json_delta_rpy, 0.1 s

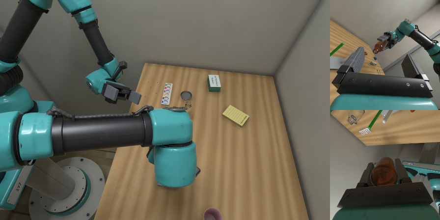R 703 -78 263, -21 65 -73, -45 -73 -52, 47. L 577 84 263, 74 -61 27, -60 -42 69, 94. Camera 726 -351 780, -2 60 -80, 100 4 1

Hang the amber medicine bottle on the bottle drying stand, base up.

{"right": {"position": {"x": 1.6, "y": -2.3, "z": -0.6}, "rotation": {"roll": -3.5, "pitch": -2.2, "yaw": -0.2}, "grip": 0.40}, "left": {"position": {"x": 0.0, "y": -0.1, "z": 0.0}}}
